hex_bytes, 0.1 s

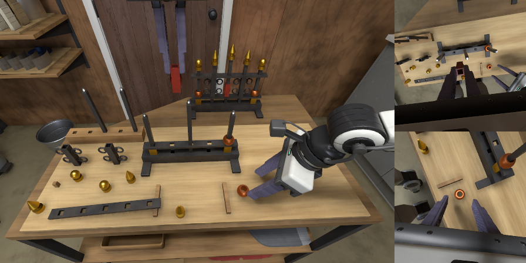R 158 438 237, -30 94 17, 46 -1 89, 62. L -47 181 369, 0 100 -1, 100 0 4, 19. Base. Head -3 46. Camera 530, 0 72 70, 100 0 0

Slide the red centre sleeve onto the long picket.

80080080080080080084181185F84C800800800FF4800800800800800
